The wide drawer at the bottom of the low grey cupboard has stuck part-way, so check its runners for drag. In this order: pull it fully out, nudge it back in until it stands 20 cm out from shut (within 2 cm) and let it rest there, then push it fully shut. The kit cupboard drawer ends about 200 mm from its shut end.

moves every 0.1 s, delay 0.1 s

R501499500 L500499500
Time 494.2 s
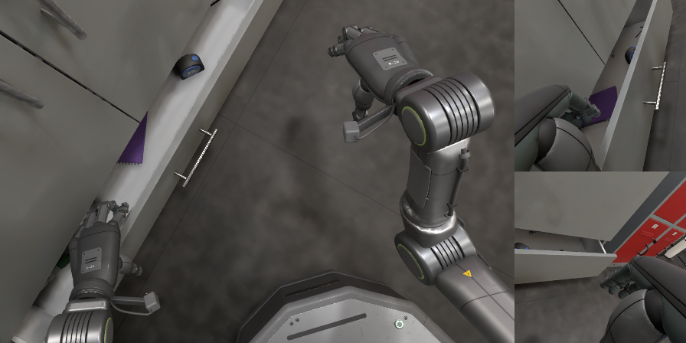C586 R543650299500600500473500596114t518487647i525624648m505625649r485625645l467623622e583656226 L436682227500600500527500404114t518513647i525376648m505376649r485375645l467377622e438672130

L498499496501499500500t500497501i500504501m500504500r500504500l500503501
L494499492502496499500t500493501i500507501m500507500r500507500l500505503
L488498482505492497500t500490501i500509500m500510500r500510500l500507504
R500499499 L481496473508488495500t500489500i500509500m500511500r500510500l500506503
L475495465510485493500t500490500i500510500m500511500r500511500l500506503
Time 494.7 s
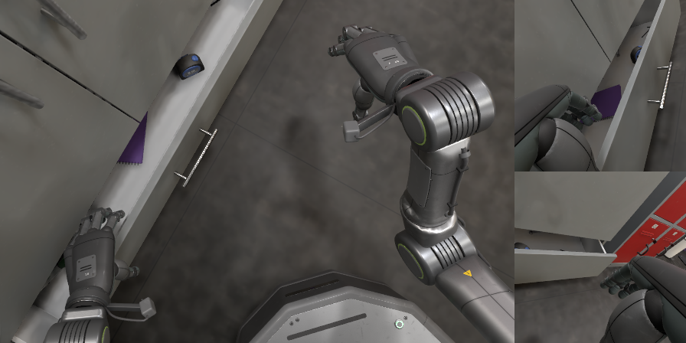C586 R543650299500600500473500596114t518487647i525624648m505625649r485625645l467623622e583656226 L433682222503600505535504406098t518502648i525387649m505386649r485386645l467385627e433669120

L473494463511484493500t500490500i500510500m500511500r500511500l500505502
L473493462511483493500t500490500i500511500m500510500r500511500l500506502
L473493462511483493500t500489500i500510500m500510500r500505500l500508502
L473493462511483493500t500490500i500505500m500503500r500505500l500508501
L474494462511484493500t500502500i500500499r500501500l500502500
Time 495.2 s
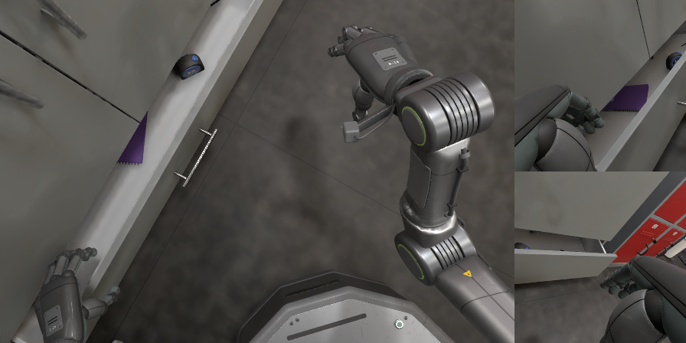C586 R543650299500600500473500596114t518487647i525624648m505625649r485625645l467623622e583656226 L422679208510597521556512418068t518487648i525402649m505401649r485398645l467395630e421657096

L474496462511484493500t500502500i500501500m500502500r500504500l500503500
L474499462511483493500t500499500m500501500
L474502462511483493500t501480498i500510500m500505500l500503500
L500498500500500500500t500500499i500501500m500501500
L500498499t500498500i500501500m500502500
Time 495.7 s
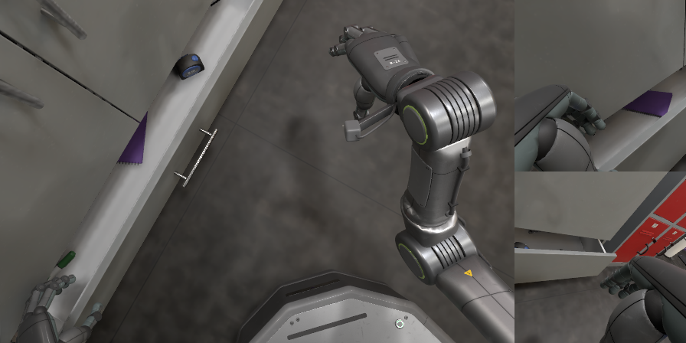C586 R544650299500600500473500596114t518487647i525624648m505625649r485625645l467623622e583656226 L415678199512593534569516430053t519477647i525408649m505404649r485403645l467400630e414640077

Lt500488498i500506499m500505499
R500498499 L499499498t502469493i500516497m500509498
Lt503466491i499518497m500510498
L501498500500500500500t502479493m500506499
L501499499t498526506i500488503m500496502r500505500l500505500
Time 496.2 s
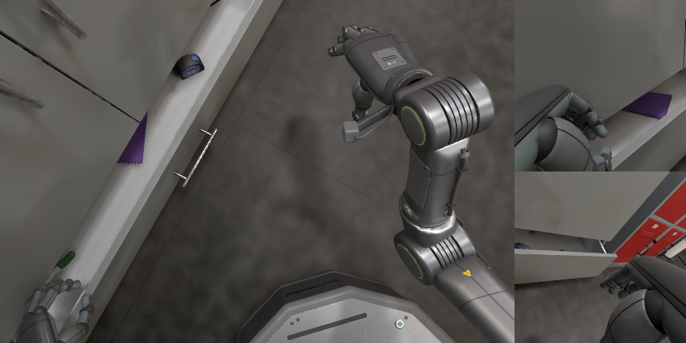C586 R543650299500600500473500596114t518487647i525624648m505625649r485625645l467623622e583656226 L415678199513593535570516430014t521450641i524423646m505413647r485403645l467400630e414639076

Lt497537508i501481503m500491502r500502500l500501500
Lt498533506i501482502m500490501r500499500l500499500
R502499500 L501500499
hold
L501500499
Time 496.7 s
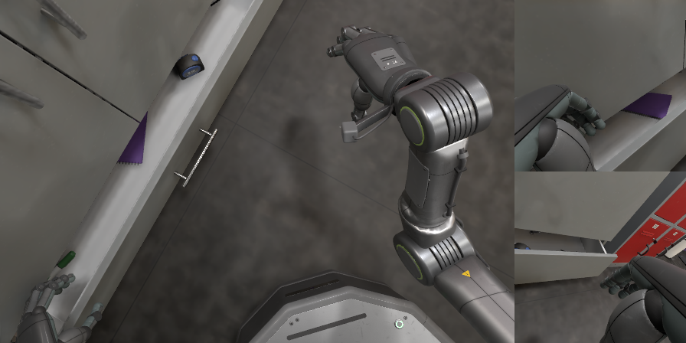C586 R543650299500600500473500596114t518487647i525624648m505625649r485625645l467623622e583656225 L415677199513593535570516430063t518485648i525404649m505403649r485403645l467401630e414640076

hold
R500499499 L500501500501498499500
L500502502502495497500
L499504505503492494500
R501499500 L499506507504489492500
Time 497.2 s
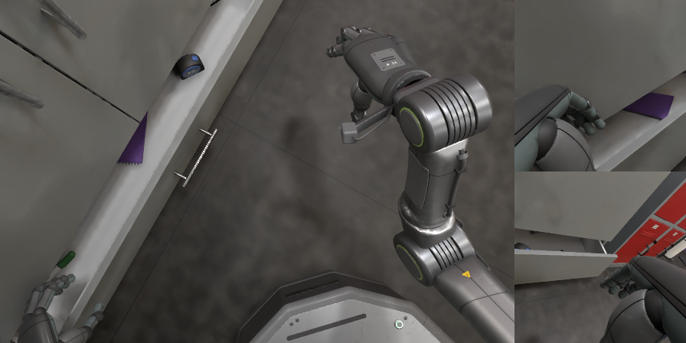C586 R543650299500600500473500596114t518487647i525624648m505625649r485625645l467623622e583656225 L415678199514592536573516433064t518485648i525403649m505403649r485403645l467401630e415641076

R503499501 L500507509504488491500
L501507509504487491500
L500505508504489493500
R499499499 L499504505503491494500
L499503502502493496500
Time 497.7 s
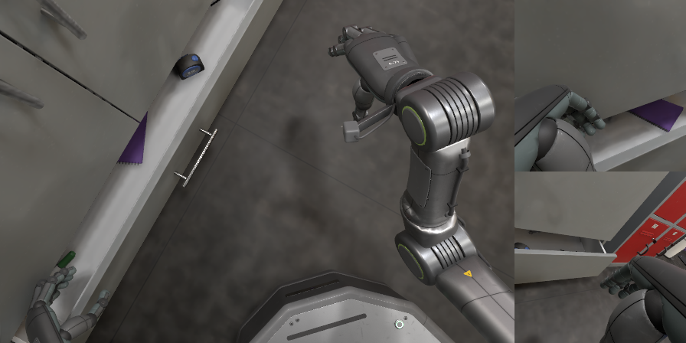C586 R543650299500600500473500596114t518487647i525624648m505625649r485625645l467623622e583656226 L415681204519588545584509447064t518485648i525403649m505403649r485403645l467401630e421649080

L500501501
hold
R501499500
hold
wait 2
L500499500
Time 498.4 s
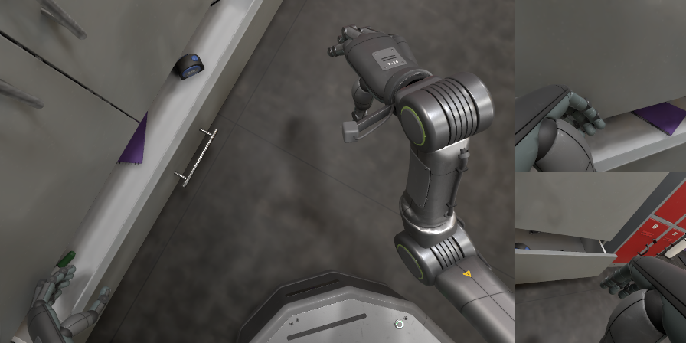C586 R543650299500600500473500596114t518487647i525624648m505625649r485625645l467623622e583656226 L415682204519586547587507451064t518485648i525403649m505403649r485403645l467401630e423652081

hold
hold
L501498500
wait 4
R501498499
R501494500e500496500 Le504499500
R501490500e500491500 Le508498500
R500486500e500487500 Le512497499
R500484499e500484500 L500500499e515496499
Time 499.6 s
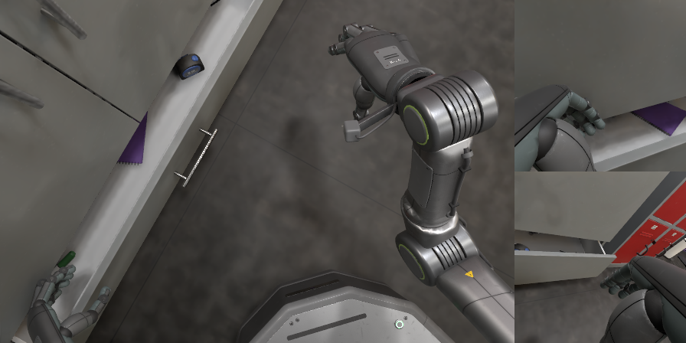C586 R543647299500600500473500596114t518487647i525624648m505625649r485625645l467623622e583653226 L415682204519586547587507451064t518485648i525403649m505403649r485403645l467401630e425651081

R500481499e500481500 Le517494499
R501478500e500478500 Le519493499
R501475500e501476500 Le520491500
R501474500e501475500 Le521490500
R501473499e500474500 Le520489501
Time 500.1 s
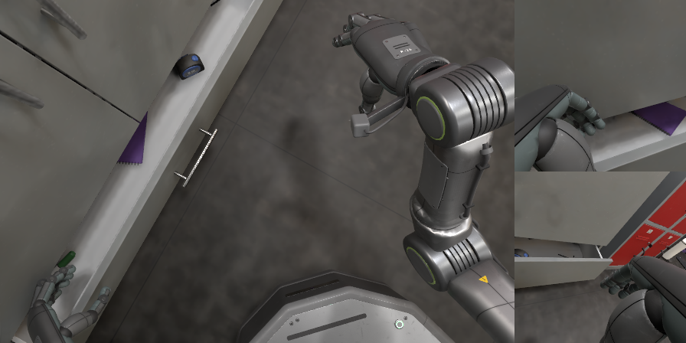C586 R543639299500600500473500596114t518487647i525624648m505625649r485625645l467623622e583646226 L415682204519586547587507451064t518485648i525403649m505403649r485403645l467401630e430648080

R501473499e500474500 Le520488501
R501473500e500474500 Le519487502
R500474500e500474499 Le518486502
R500476500e500476499 Le517487503
R500478499e500479499 Le514487503
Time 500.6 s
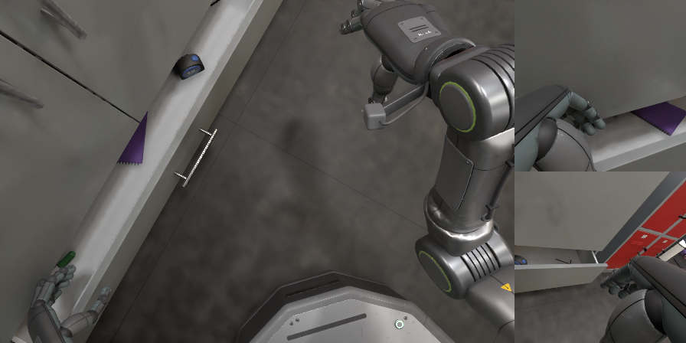C586 R543627299500600500473500596114t518487647i525624648m505625649r485625645l467623622e583633226 L415682204519586546587507451064t518485648i525403649m505403649r485403645l467401630e440641081

R501481499e500482500 L501498500e512489503
R501484499e501485500 Le509491502
R501487500e501488500 Le507493502
R501491500e501491500 L500498500
hold
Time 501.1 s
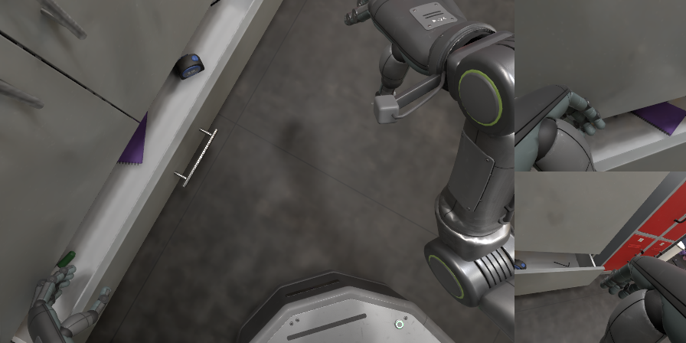C586 R543621299500600500473500596114t518487647i525624648m505625649r485625645l467623622e583627226 L415682204519586547587507451064t518485648i525403649m505403649r485403645l467401630e444638081

hold
hold
hold
L499508498t500496500i500502500m500501500r500502500l500502500
L497519496t500493500i500505500m500505500r500505500l500505500
L496533496i500505500l500505500
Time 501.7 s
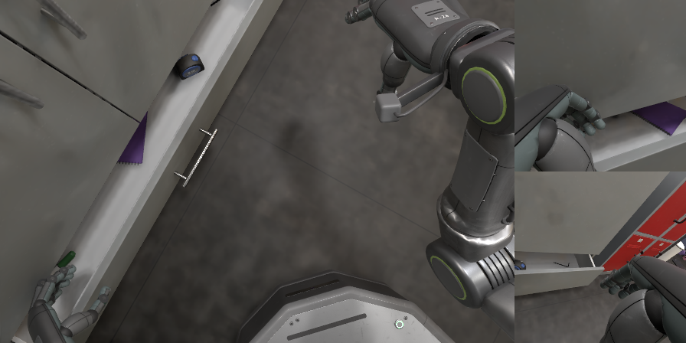C586 R543620299500600500473500596114t518487647i525624648m505625649r485625645l467623622e583626226 L415685204519587546587507451059t518482648i525405649m505405649r485405645l468403630e445638081

L496540497t500496500i500505500m500505500r500505500l500505500
L497539498500499500500t500497500i500505500m500505500r500505500l500505500
L498532499t500497500i500505500r500505500l500505500
L498522499t500497500i500506500m500504500r500505500l500505500
L499513499500500500500t500496500i500506500m500504500r500505500l500505500
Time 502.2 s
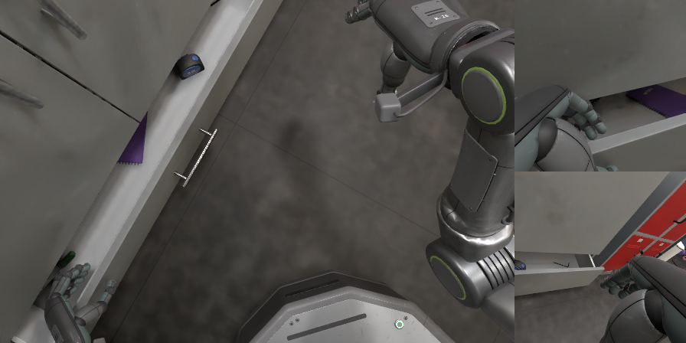C586 R543620299500600500473500596114t518487647i525624648m505625649r485625645l467623622e583626226 L413699203519586547587507452046t518476648i525413649m505412649r485412645l468411630e450641084

L500506499t500496500i500506500m500504500r500505500l500505500
L500501500t500496500i500506500m500504500r500505500l500505500
Lt500496500i500506500m500504500r500505500l500505500
Lt499496500i500506500m500504500r500505500l500505500
Lt499496500i500506500m500504500r500505500l500505500
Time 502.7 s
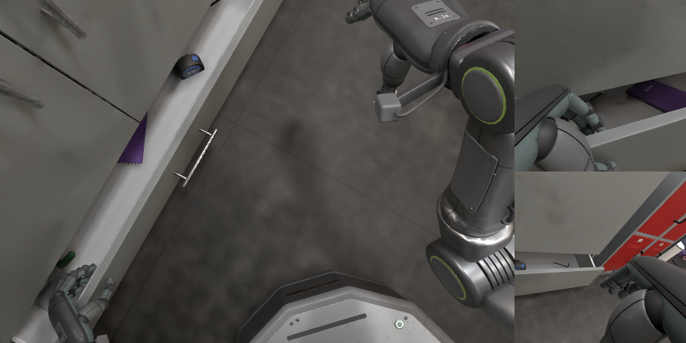C586 R543620299500600500473500596114t518487647i525624648m505625649r485625645l467623622e583626226 L413702203519586547587507451031t518470648i525423650m505419649r485421645l467419630e451642085

Lt500496500i500501499m500504500r500505500l500505500
Lt501500500i500500499m500504500r500505500l500505500
Lm500504500r500501500l500505500
Lm500504500l500502500
Lt500491498i500503499m500501499r500502499
Lt502475493i499512497m500504498r500504499
L502499499t504461485i499519493m500509496r500506498l500502500
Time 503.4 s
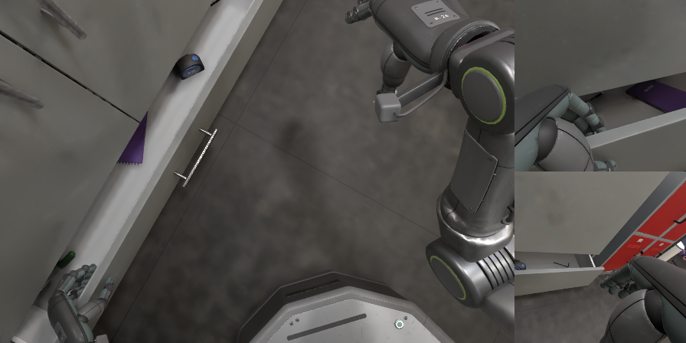C586 R543620299500600500473500596114t518487647i525624648m505625649r485625645l467623622e583626226 L413702203519586547587507451027t518469648i525423649m505424649r485424645l467425630e451642085

L506499497t504458482i499521492m500511496r501507498l500503499
L512498493i499522492m500512495l501504499
L524498486i499523492
L536498480
L546499474t504461483m501513495
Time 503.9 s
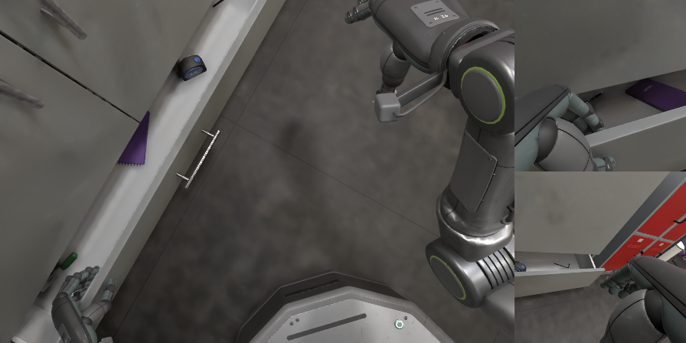C586 R543620299500600500473500596114t518487647i525624648m505625649r485625645l467623622e583626226 L417702201519587546587508451023t518464647i524423649m504423649r485424645l467424630e457642081

L551499471
L553499470
L554499469
L554499469
L555499469
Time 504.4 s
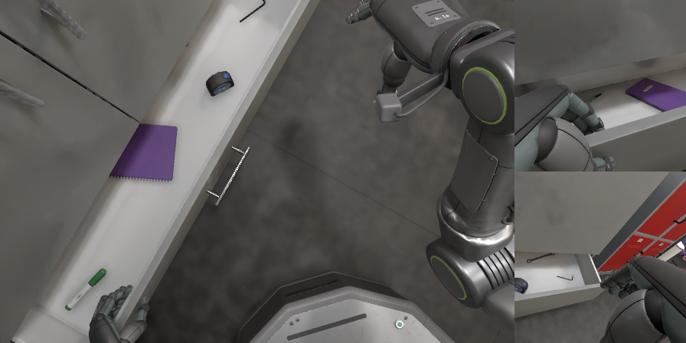C586 R543620299500600500473500596114t518487647i525624648m505625649r485625645l467623622e583626226 L436702190519587547587508451023t518465647i524423649m505423649r485424645l467424630e476643072

L554499470
L552499471
L545498475
L537498480
L525499486
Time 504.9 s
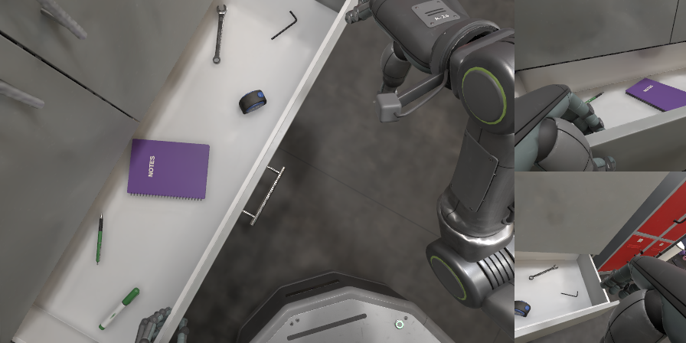C586 R543620299500600500473500596114t518487647i525624648m505625649r485625645l467623622e583626226 L458702178519587546587508451023t518465647i524424649m505424649r485424645l467425630e506638064

L516499491
hold
L504499498
hold
hold
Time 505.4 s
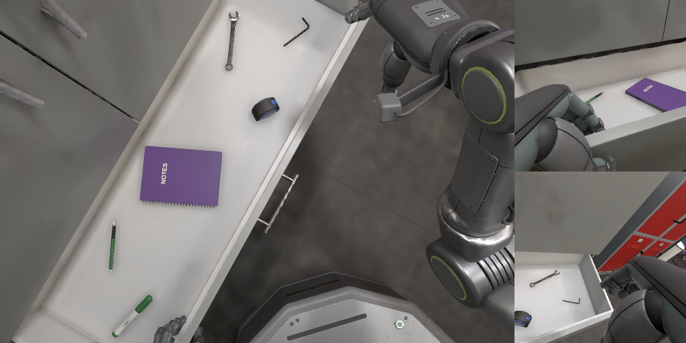C586 R543620299500600500473500596114t518487647i525624648m505625649r485625645l467623622e583626226 L465702174519586547587507451023t518465647i524424649m505424649r485424645l467425630e515635063

hold
L503499498
L506499497
L508499496
L508499496
L507499496
L508499496
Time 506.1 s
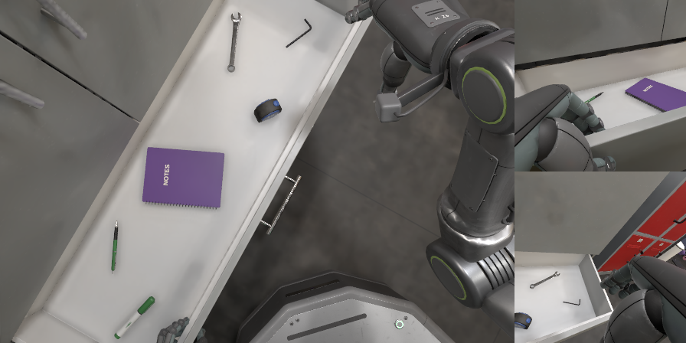C586 R543620299500600500473500596114t518487647i525624648m505625649r485625645l467623622e583626226 L467702173519586547587508451023t518464647i524423649m504423649r485424645l467424630e518634063

L500499500500499500500t505460482m501512495r500507498l501503499
L499499501500499499500
hold
hold
hold
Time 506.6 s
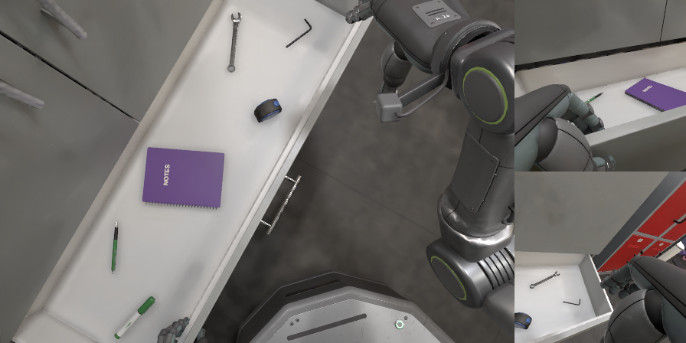C586 R543620299500600500473500596114t518487647i525624648m505625649r485625645l467623622e583626226 L467702173519586547587508451023t518464647i524422649m505423649r484424645l467424630e518634062

hold
L496499503
L491499506
L482499511i500522492m500511496l500502500
L473499516500499500500
L465498520500499500500
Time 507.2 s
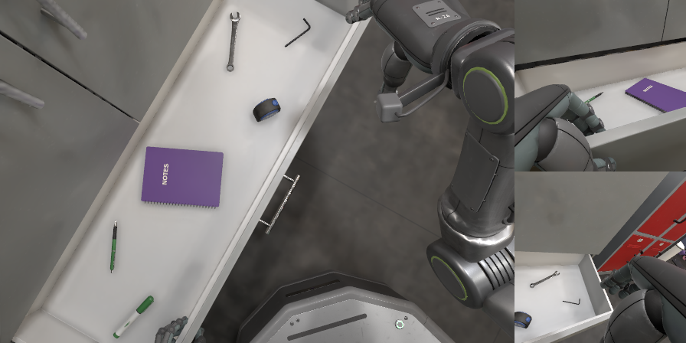C586 R543620299500600500473500596114t518487647i525624648m505625649r485625645l467623622e583626226 L465702174520586547587507451023t518466648i524425649m505425648r485425645l467425630e514636063

L461498523
L459499524
L458499524
L458499524
L459498523
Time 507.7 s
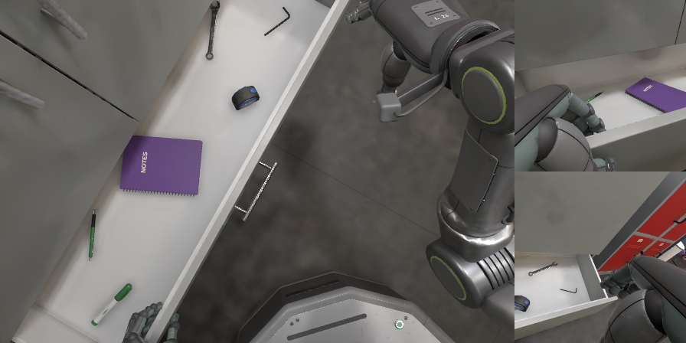C586 R543620299500600500473500596114t518487647i525624648m505625649r485625645l467623622e583626226 L448702184520586547587506451023t518466648i525425649m504425648r485425645l467425630e487642068

L464498520
L471498517i499520493m501508497l500502500
L480499512
L487499507t505457481m501509497
L493499504
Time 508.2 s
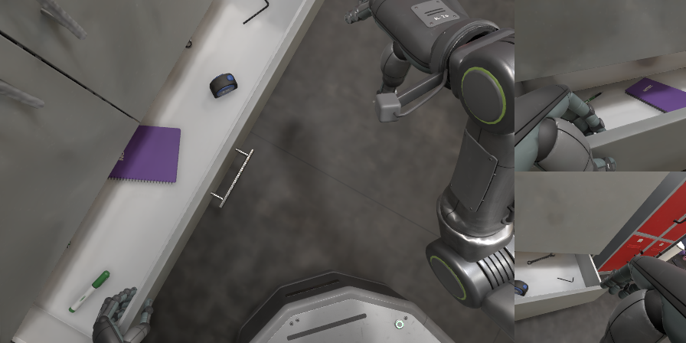C586 R543620299500600500473500596114t518487647i525624648m505625649r485625645l467623622e583626226 L435702191520586547587507451023t518466647i525425649m505425649r485425645l467425630e473643073

hold
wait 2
L499497501t503467488i499515495m500507498r501504499
L499496501t501488497i500505498m500502499r500501500l500501500
L499495501t500501500i500499500m500499500r500499500l500499500
L499493500
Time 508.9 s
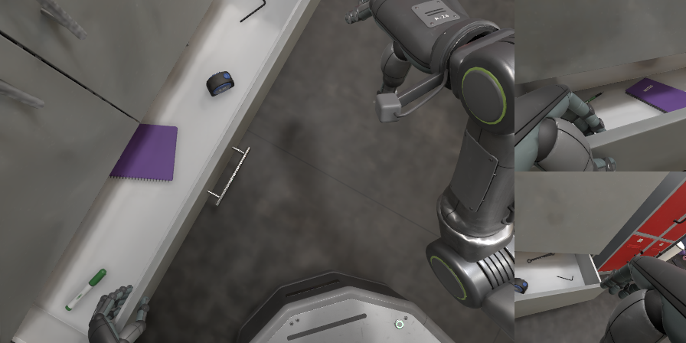C586 R543620299500600500473500596114t518487647i525624648m505625649r485625645l467623622e583626226 L434702192520586546587507451024t518467648i525424649m505424649r485425645l467425630e473643073

L500490500i500499500m500499500r500499500l500499500
L500486500t501499499i500499500m500499500r500499500l500498500
L501477499t501501499i500497500m500497500r500497500l500496500
L502468498t501505500i500493500m500493500r500492500l500492500
L508462495t500508500i500491500m500490500r500489500l500488500
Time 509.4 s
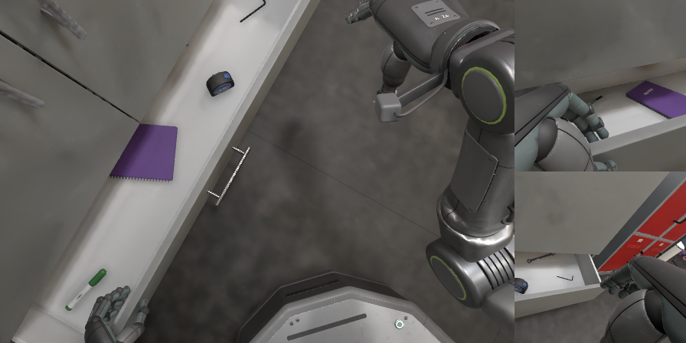C586 R543620299500600500473500596114t518487647i525624648m505625649r485625645l467623622e583626226 L434697192519586547587507452030t518470647i525422649m505422649r485423645l467422630e471642072

L515461492500500501500t500509500i500489500m500489500r500488499l500487500
L525468486501500502500t500508500i500491500m500491500r500490499l500488500
L534479481
L539495478502500502500
L540507478502500503500
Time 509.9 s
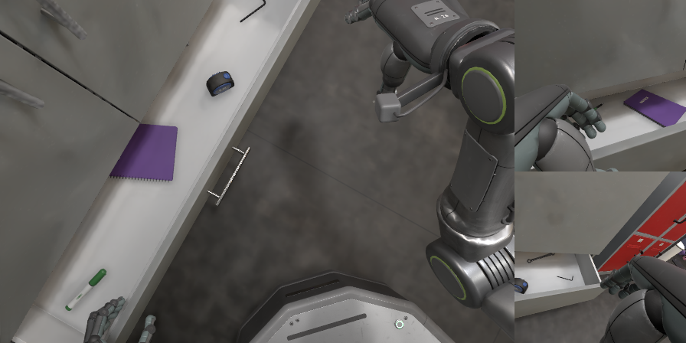C586 R543620299500600500473500596114t518487647i525624648m505625649r485625645l467623622e583626226 L443683187517586547587509452056t518481648i525408649m505408649r485407644l467404630e483640065

L535521481502500503500
L529531484502500503500t500499500
L519540489
L511543494502500502500
L504542497502500502500
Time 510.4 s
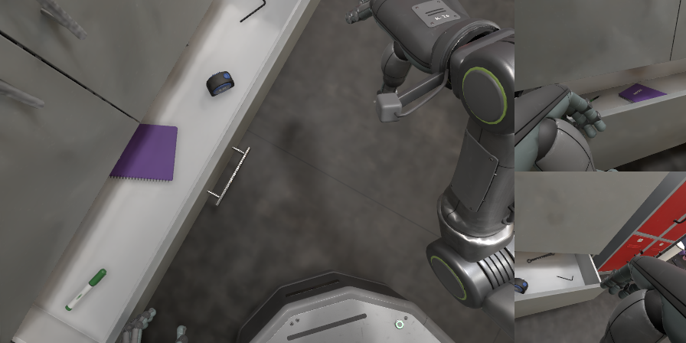C586 R543620299500600500473500596114t518487647i525624648m505625649r485625645l467623622e583626226 L455692180513586550587514452056t518481648i525408649m505408649r485406644l467404630e504638063

L501536499
L499526500501500501500
L499516500500500501500
L499508501
hold
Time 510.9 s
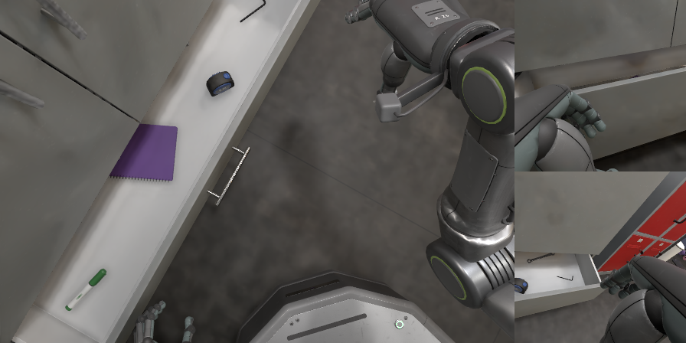C586 R543620299500600500473500596114t518487647i525624648m505625649r485625645l467623622e583626226 L455707180512585551586517452055t518481648i525408649m505407649r485406644l467404630e506639066

L500500500
hold
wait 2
L497499502
L493499504
L485499509
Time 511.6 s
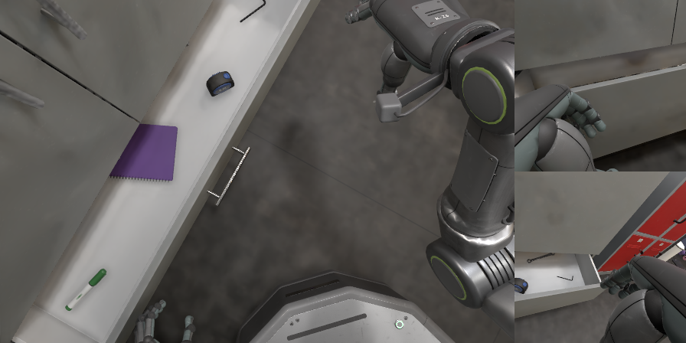C586 R543620299500600500473500596114t518487647i525624648m505625649r485625645l467623622e583626226 L455708180511585551586517453055t518481648i525408649m505408649r485406644l467404630e505640066

L478499512
L469499517
L461499523m499496500
L453500527m499494500
L449500529m499493500
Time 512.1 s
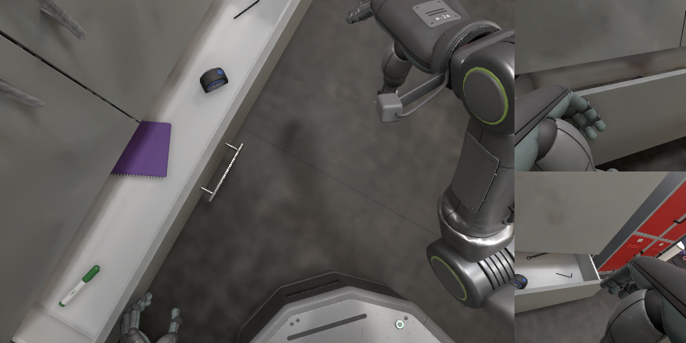C586 R543620299500600500473500596114t518487647i525624648m505625649r485625645l467623622e583626226 L445708185511585551586518453053t518481648i525408649m505412649r485406644l467404630e493643069

L448499529m499493500
L449499528m499493500
L453498526
L457498523
L463498520
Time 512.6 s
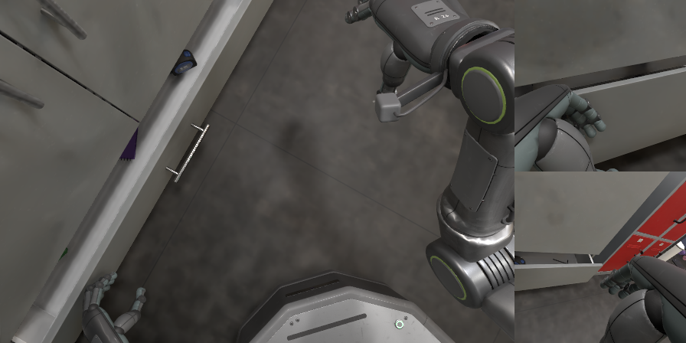C586 R543620299500600500473500596114t518487647i525624648m505625649r485625645l467623622e583626226 L424708197511585551586517452056t518481648i525408649m505407649r485406644l467404630e469645079

L468498517
L474498514
L480498511
L486498507m499498500
L492498504m500502500
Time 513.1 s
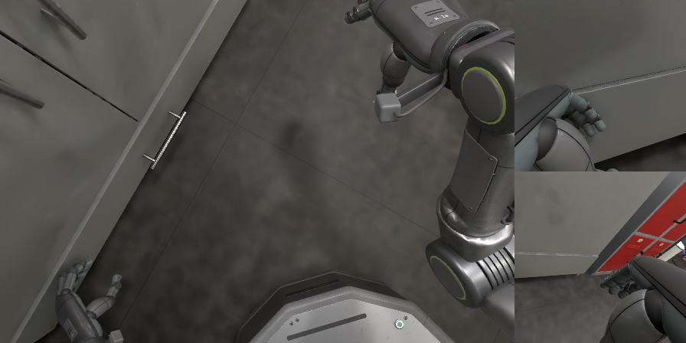C586 R543620299500600500473500596114t518487647i525624648m505625649r485625645l467623622e583626226 L411708204512585551586517452057t518481648i525408649m504404649r485406644l467404630e456644087

Lm500502500
hold
Lm500498500
hold
Lm500496500
